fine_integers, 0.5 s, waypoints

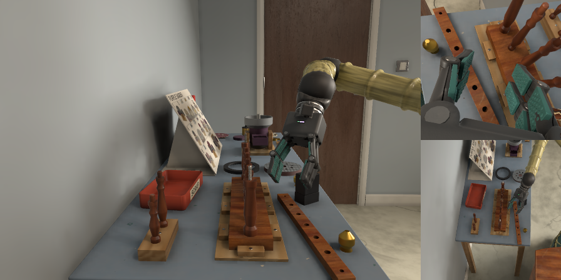R 636 -30 105, 35 55 -76, 84 -54 0, 60. Camera 759 612 321, 7 -98 -21, -100 -7 -3
63631,-3009,10544,-23438,-12827,-8664,6016

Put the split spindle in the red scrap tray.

65637,-7734,15124,-27554,-6029,-10032,6015
